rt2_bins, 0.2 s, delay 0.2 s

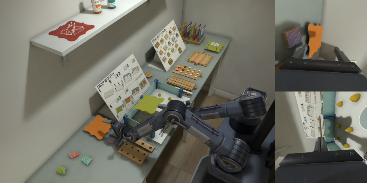R 523 74 141, 97 0 -23, -23 0 -97, 1. L 751 323 57, 94 0 -34, 34 0 94, 95. Base. Camera 121 834 1097, 43 -58 -69, -83 -55 -6

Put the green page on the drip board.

0 127 132 111 128 128 128 255 128 128 128 128 128 128 34 128 128 128
